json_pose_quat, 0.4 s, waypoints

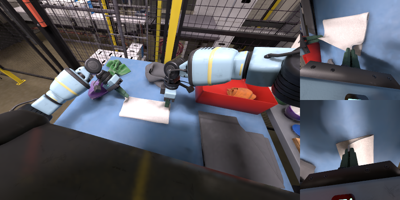R 493 3 47, -19 0 -98, -98 -6 19, 3. L 488 236 55, -9 -67 -73, 10 73 -68, 2. Base. Head 14 54. Camera 184 18 501, 56 14 -81, 25 -97 0
{"right": {"position": [0.493, 0.003, 0.047], "rotation": [0.066, 0.725, -0.682, -0.070], "gripper": 0.003}, "left": {"position": [0.488, 0.236, 0.055], "rotation": [0.022, -0.060, -0.929, 0.363], "gripper": 0.002}, "base": [0.000, 0.000, 0.000], "head": [0.251, 0.951]}

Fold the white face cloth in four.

{"right": {"position": [0.506, 0.004, 0.027], "rotation": [0.070, 0.724, -0.682, -0.078], "gripper": 0.000}, "left": {"position": [0.500, 0.235, 0.031], "rotation": [0.025, -0.075, -0.928, 0.363], "gripper": 0.001}}
